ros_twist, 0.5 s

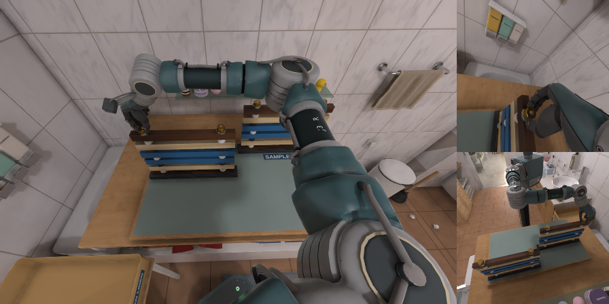R 634 -32 1144, 1 1 -100, 89 47 1, 18, tips 13 31 124, 24 63 125, 6 64 125, -10 41 57, -22 41 51. Base. Head -32 50. Camera 120 -45 1528, 55 -34 -76, -53 -85 0

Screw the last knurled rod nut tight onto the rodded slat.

twist: {linear: {x: 0.002, y: 0.002, z: 0.001}, angular: {x: 0.00, y: 0.01, z: -1.79}}
gripper: {position: 0.002}
thumb: {thumb_x: 0.000, thumb_y: 0.002, thumb_z: -0.002}
index: {index_x: 0.000, index_y: 0.000, index_z: 0.000}
middle: {middle_x: 0.000, middle_y: -0.002, middle_z: -0.002}
ring: {ring_x: 0.000, ring_y: 0.000, ring_z: 0.000}
little: {little_x: 0.000, little_y: 0.000, little_z: 0.000}
cmd_vel: {linear: {x: 0.000, y: 0.000}, angular: {z: 0.000}}
head: {pan: 0.00, tilt: 0.00}
